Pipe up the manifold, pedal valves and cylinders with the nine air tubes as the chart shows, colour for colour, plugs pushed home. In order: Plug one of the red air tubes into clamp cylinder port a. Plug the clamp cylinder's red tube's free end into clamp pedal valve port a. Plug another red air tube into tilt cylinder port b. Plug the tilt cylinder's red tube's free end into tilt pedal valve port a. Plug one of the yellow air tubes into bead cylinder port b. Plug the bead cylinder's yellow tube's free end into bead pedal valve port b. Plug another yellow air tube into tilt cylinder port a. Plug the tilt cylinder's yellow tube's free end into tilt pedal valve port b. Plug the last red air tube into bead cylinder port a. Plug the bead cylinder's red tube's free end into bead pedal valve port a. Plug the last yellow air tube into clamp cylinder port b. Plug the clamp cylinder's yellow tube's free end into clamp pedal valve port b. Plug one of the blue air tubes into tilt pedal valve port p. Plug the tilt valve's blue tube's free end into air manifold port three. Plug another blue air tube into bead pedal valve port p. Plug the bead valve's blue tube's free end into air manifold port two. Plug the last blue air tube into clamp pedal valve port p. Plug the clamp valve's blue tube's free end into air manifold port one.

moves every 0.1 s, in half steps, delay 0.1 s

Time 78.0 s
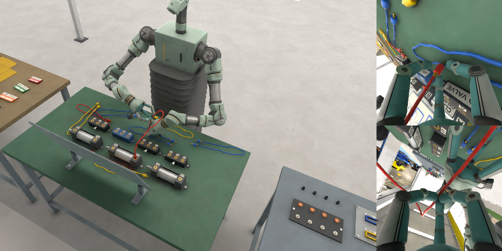C546 R465763515580534451552500585002t500488633i506505632m494505631e387759606 L457802523435574518575566501032t500524646i521488646m479488647e560773534

L501498502t500496500i496502500m504502500
Lt500496500i496503500m504502500
Lt500496500i496503500m504502500
Lt500496500i496503500m504502500
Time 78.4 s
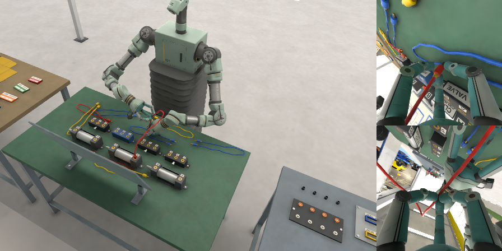C546 R465763515580534451552500585002t500488633i506505632m494505631e387759606 L457802523435574518575566501022t500519646i516491646m484491647e560773534

Lt500496500i496502500m505503500
Lt500496500i496502500m505503500
Lt500500501i499500499m501501499
Lt500491496i486508492m514508492
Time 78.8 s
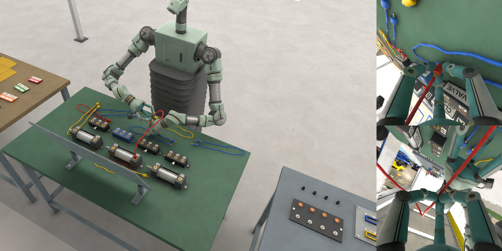C546 R465763515580534451552500585002t500488633i506505632m494505631e387759606 L457802523435574518575566501015t500515647i514492647m487492648e560773534

Lt500481488i474515481m526515480
Lt500474482i467519472m533518471
Lt500475484i468517474m532517473
Lt500477485
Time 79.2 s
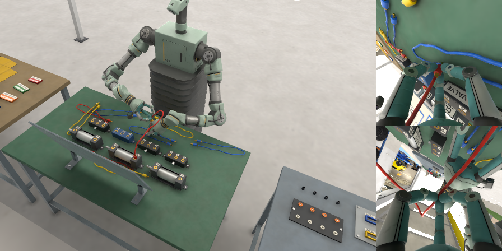C546 R465763515580534451552500585002t500488633i506505632m494505631e387759606 L457802523435574518576566501010t500512645i512494645m488494645e560773534

Li468517474
Lm532516474
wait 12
Li468516473m532515474
hold
hold
hold
hold
hold
hold
hold
hold
hold
Rt500503497i498498497m501498498 Li467516474m533514475
Rt500496498i505502499m494502500
Rt500491499i511505500m489505501
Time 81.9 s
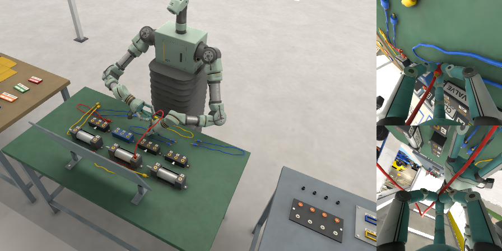C546 R465763515580534451552500585003t500488633i507505632m494505631e387759606 L457802523435574518576566501010t500512645i512494645m489494645e560773534

Rt500490500i512506501m487506502
Rt500493501m491505502
Ri504502501m496502501
hold
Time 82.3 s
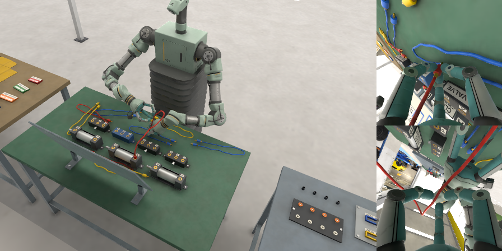C546 R465763515580534451552500585025t500479632i517510632m482510633e387759606 L457802523435574518575566501010t500512645i512494645m489494645e560773534

hold
Rt500501500
R501496504
R487490512
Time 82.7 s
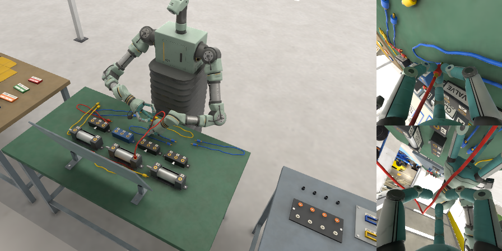C546 R465763515580534451552500585028t500478633i519511633m481511633e387759606 L457802523435574518575566501010t500512645i512494645m489494645e560773534

R469480523
R446464538 Lt500478486i467516473m533514474
R425450550502500501500 L501496502
R413432559505504505500 L502476501
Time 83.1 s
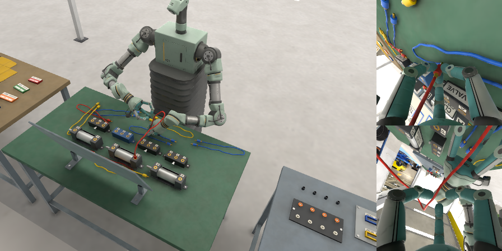C546 R461761518580535451552500585027t500479633i519511633m481511633e384757609 L457802523435574518575566501010t500512645i512494645m489494645e560773534

R407418567509510510500 L504450501
R409404569514518515500 L525424491500490494500
R413394570518526520500 L548406478502480485500
R419388568521530523500 L583416463504462476500e550436442
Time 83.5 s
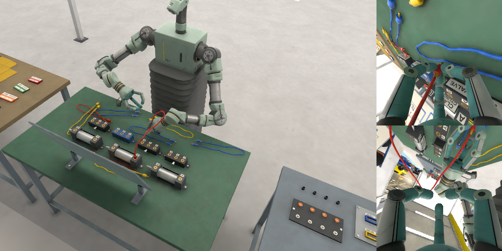C546 R446750527576540449556499583027t500479633i519511633m481510633e374747619 L458796522436574517576565502010t500512645i512494645m489494645e561771531

R423386567521532525500 L612436448502448470500e570430452
R430394563521532523500 L633458440501438466500i466516472e586432466
R437404557518530522500 L641468434499432467500e590428473
R451424547516524519500 L644476429498428469500e588430482
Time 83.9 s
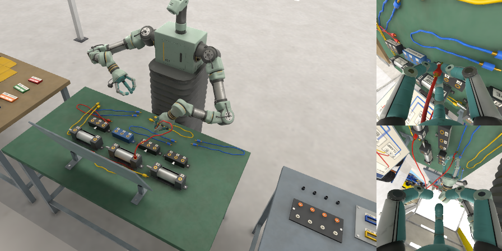C546 R432733537561555442570499572027t500479633i519511633m481510633e364729626 L473786515444583504581554522010t500512645i512494645m489494645e571760523

R462440535512518513500 L639480424496428472500e584432487
R477462521 L617490405493432475500e559444490
R487478512504506505500 L588500384492438479500e528462488
L552510374494450485500
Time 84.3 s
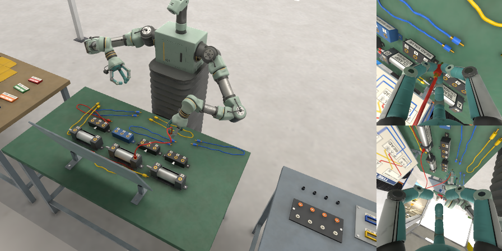C546 R425723543549564440578500563027t500479633i519511633m481510633e360718629 L495783503460590484575542552010t500512645i512494645m489494645e585749521

L524516375493464490500
R501498502500500500500 L506516395494476493500
L498514418495484495500
L496508449
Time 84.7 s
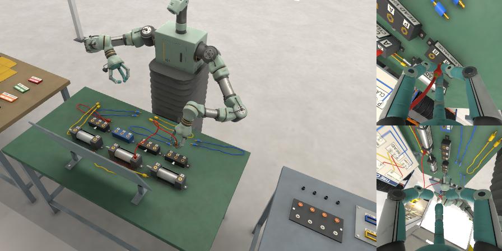C546 R424722544547565440578500562027t500479633i519511633m481510633e360716629 L502785483472592473564539567010t500512645i512494645m489494645e583747519

L499502473498494499500t500479487i466515473
hold
hold
hold
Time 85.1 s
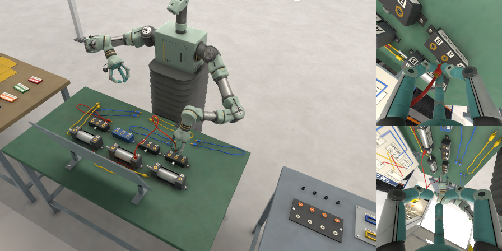C546 R424722544547565440578500562027t500479633i519511633m481510633e360716630 L501787476474592471561539569010t500512645i512493645m489494645e581748517

hold
hold
hold
R504498501
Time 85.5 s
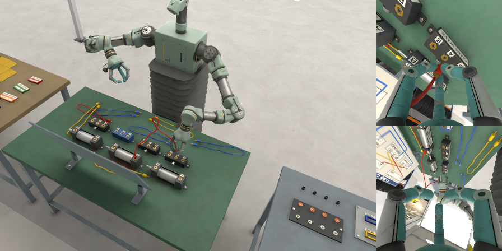C546 R424722544548565440578500562027t500479633i519511633m481510633e360717630 L501787476475592471561539569010t500512645i512493645m489494645e580748517

hold
hold
hold
hold
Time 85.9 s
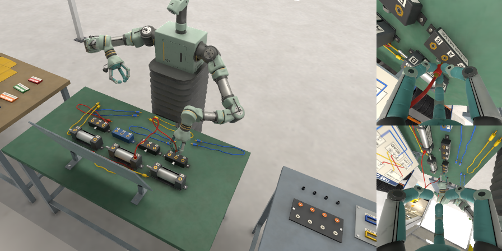C546 R424722543548565440578500562027t500479633i519511633m481510633e360717629 L501787476475592471561539569010t500512645i512493645m489494645e580748517

hold
hold
L500514500
L501528498499500502500
L499534498t500480487i466515472m534513474
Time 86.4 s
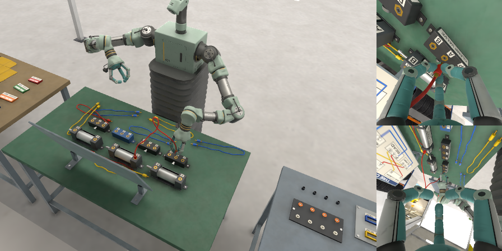C546 R425722543548565440578500562027t500479633i519511633m481510633e360717629 L501788476475592471561539569010t500512645i512493645m489494645e580748517

L501526498
L500520500
L502514499
L501512502
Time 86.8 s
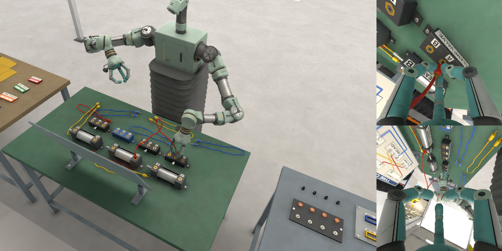C546 R425722543548565440578500562027t500479633i519511633m481510633e360717629 L501793475474592470561540569010t500512644i512493645m489493645e580751519

L501510502
L501508502
hold
hold
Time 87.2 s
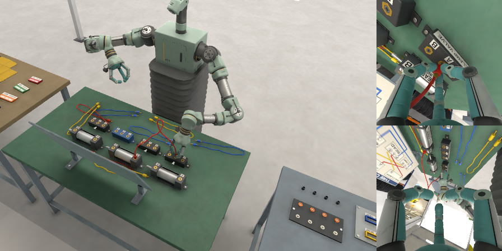C546 R425722544548564440578500562027t500479633i519511633m481510633e360717629 L501794475474592470561540569010t500512644i512493645m489493645e580751520

hold
L501512502t501481488
L503518503
L503524503
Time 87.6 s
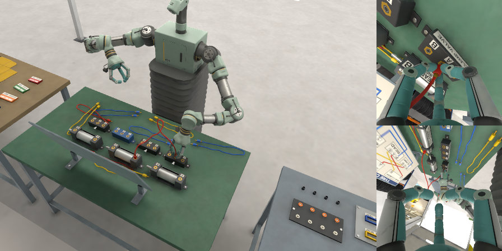C546 R424722544548565440578500562027t500479633i519511633m481510633e360717629 L501794475474592470561540569010t500512644i512493645m489493645e580752520

L504524505
L504528505
L504530505t501482489i466515472
L503532503
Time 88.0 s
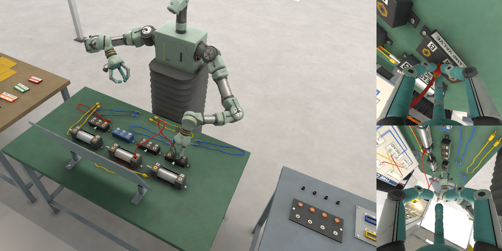C546 R424722544548564440578500562027t500479633i519511633m481510633e360717629 L501796475473591469560541569010t500511644i512492645m489492645e581753521

L503532503t500480488i469519474m531520474
hold
hold
hold
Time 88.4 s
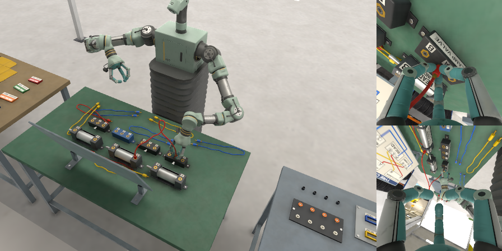C546 R425722544548564440578500562027t500479633i519511633m481510633e360717629 L501797475473591469560541568009t500508642i512491645m489491646e581753522

L503526503
L503524503
hold
L504524505
L504526505
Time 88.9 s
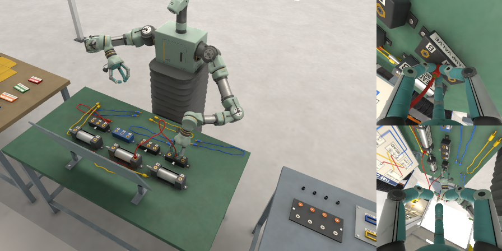C546 R424722544548564440578500562027t500479633i519511633m481510633e360717629 L501797475473591469560541568009t500508642i512491645m489492646e581753522

L504530505
hold
hold
hold
L503514503t500487492i475516482m525516482
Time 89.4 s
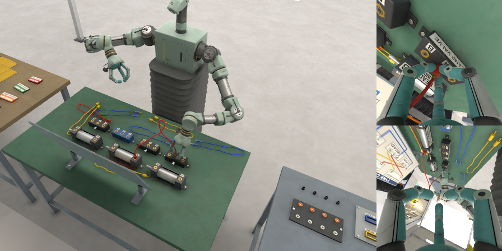C546 R424722544548564440578500562027t500479633i519511633m481510633e360717629 L502797476473591469560542568009t500508642i512491645m489491646e581753522

L503502503t500495497i491506495m509506495
L503500503t500501500i500500501m500500501
L504496505t500502500i501499500m499499500e496502499
R503496503 L510476512t500504501i502499500m498499500e503494497
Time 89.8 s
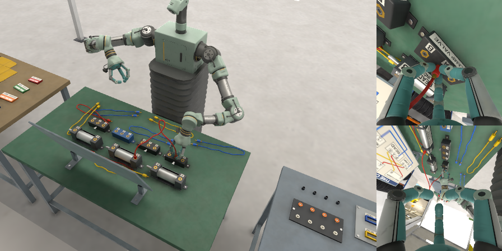C546 R424722543548565440578500562027t500479633i519511633m481510633e360717629 L502797476473592470561540569012t500508642i514490646m487490647e581753521

L518450520t500505501i502498499m497498499
L535424538t500514503i509496499m490495499
L553408558t500514503i511496499m488495499
L568404581501500498500t500511503i508497501m492497501
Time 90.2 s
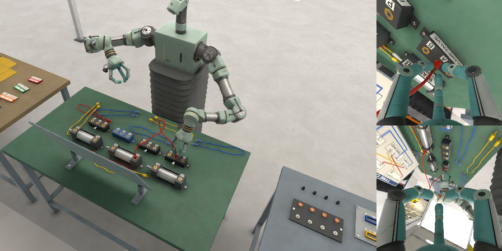C546 R424722543548565440578500562027t500479633i519511633m481510633e360717629 L505790479473592470560540569027t500518644i519487646m481487646e584750521

L578402595t500506502i503499501m497500501
L572398604504508499500t500503501
L556394605504518499500
L517400591504538501500t500501500
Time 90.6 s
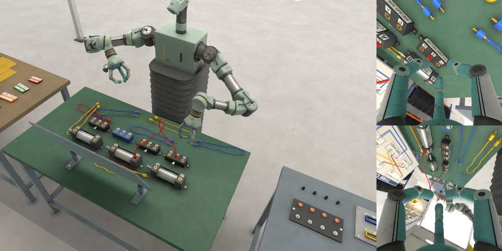C546 R425722544548565440578500562027t500479633i519511633m481510633e360717629 L514776491474592470561540569040t500527646i524485646m475486647e597738521

L477410573504558505500e497464482
L440428552502572508500
L418440535501580512500
L407448526498582515500
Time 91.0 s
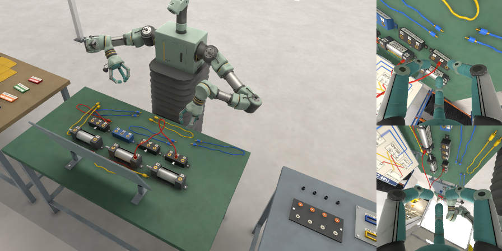C546 R425722544548565440578500562027t500479633i519511633m481510633e360717629 L514762504466592479576540552040t500528646i524486646m476486647e600729520

L404452520497580518500
L410456519495574518500e420532466
L420460518493566519500e424534473
L437468513492554517500
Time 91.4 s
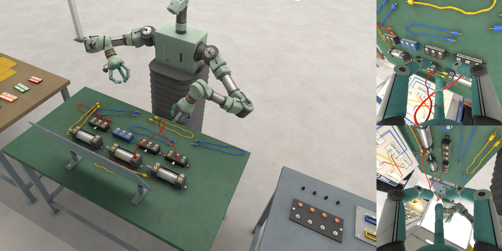C546 R424722543548565440578500562027t500479633i519511633m481510633e360717629 L497754508452588498587548511040t500528646i524486646m476486647e589733514

L453476511494540514500
L471484508496524509500
hold
hold
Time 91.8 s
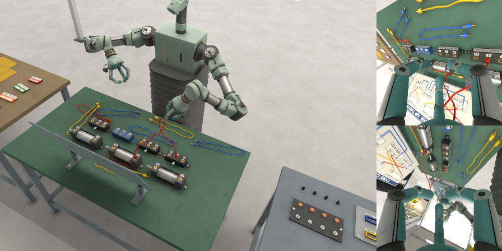C546 R424722543548565440578500562027t500479633i519511633m481510633e360717629 L489750510446584507584554491040t500528646i524486646m476486647e581736511

hold
hold
hold
B499498505
B496494513
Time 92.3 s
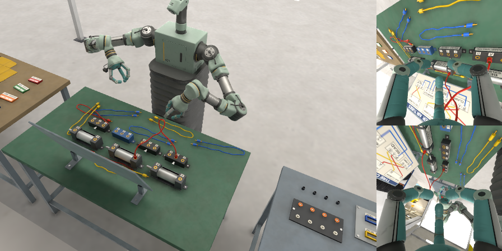C546 R424722544548565440578500562027t500479633i519511633m481510633e360717629 L489750510446584507583555490040t500528646i524486646m476486647e580737511

B494489522
B491485531
B489481540
B487477549
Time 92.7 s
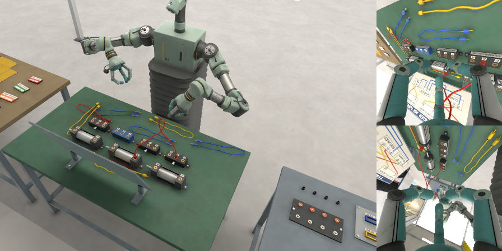C546 R428722542552565444573500568027t500479633i519511633m481510633e357717625 L494750514445584503584555496040t500528646i524486646m476486647e584736520

B485473556
B483470563
L499498502 B483467569
B482465573
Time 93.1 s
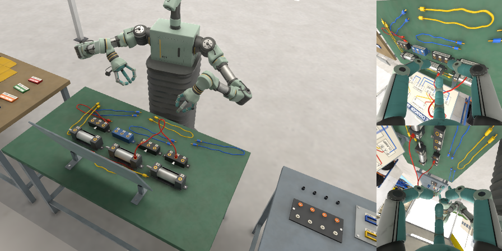C546 R435722542561565454560500580027t500479633i519511633m481510633e352717611 L505750525446584493583555511040t500528646i524486646m476486647e593737545

B480463577
B479462580
B480461582
B480460582
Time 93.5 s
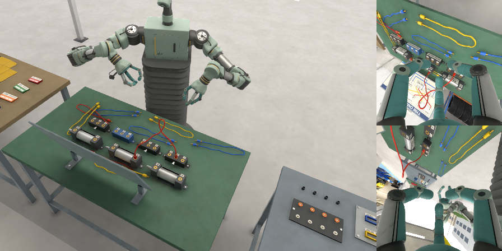C546 R444722543570565469540500592027t500479633i519511633m481510633e347717591 L516750543449584481578555530040t500528646i524486646m476486647e597737582

B479460582
B480462580
B481463577
B481465574
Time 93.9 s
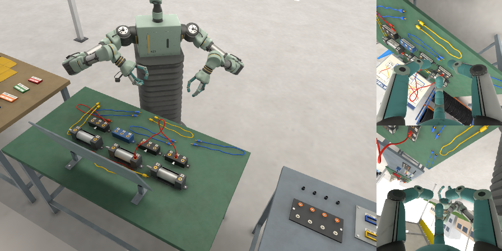C546 R453722546575564487517500599027t500479633i519511633m481510633e348717569 L523750563455584469569555548040t500528646i524486646m476486647e592737621

B482467569
B484470563
B485473556
B487477549
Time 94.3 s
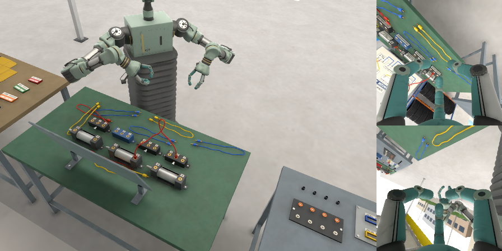C546 R459722550576564502497500600027t500479633i519511633m481510633e352717551 L525750581462584461558555561040t500528646i524486646m476486647e581737652

B489481541
B491485532
B494489523
B497494514
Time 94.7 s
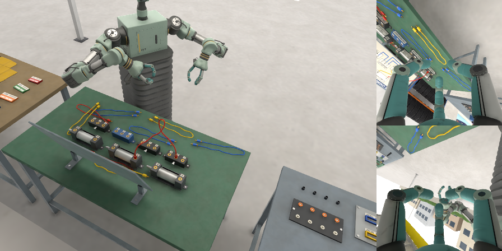C546 R463722552576564510486500599027t500479633i519511633m481510633e357717541 L524750590467584457551554566040t500528646i524486646m476486647e571737670

hold
hold
hold
hold
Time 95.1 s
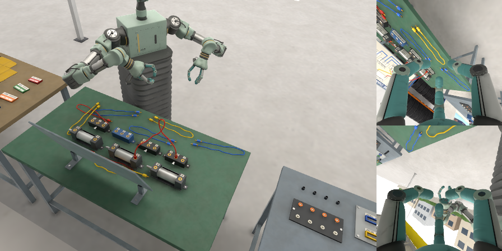C546 R464722553575565512484500599027t500479633i519511633m481510633e358717539 L525750592467584456549555568040t500528646i524486646m476486647e568737673

hold
hold
hold
hold
